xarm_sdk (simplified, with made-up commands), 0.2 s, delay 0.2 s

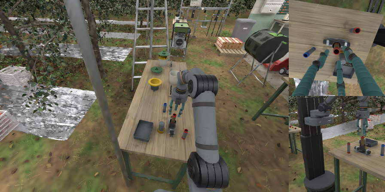R 648 81 181, 0 1 -100, -63 -77 -1, 56. Base. Camera 24 183 848, 74 15 -65, 19 -98 0
arm.set_servo_cartesian([648.1, 81.0, 180.8, -179.3, 0.4, -39.2])
arm.set_gripper_position(373)
base.move(0.0, 0.0, 0.0)

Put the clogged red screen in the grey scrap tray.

arm.set_servo_cartesian([649.0, 79.1, 140.5, -179.4, -0.1, -39.3])
arm.set_gripper_position(148)
base.move(0.1, 0.1, 0.0)
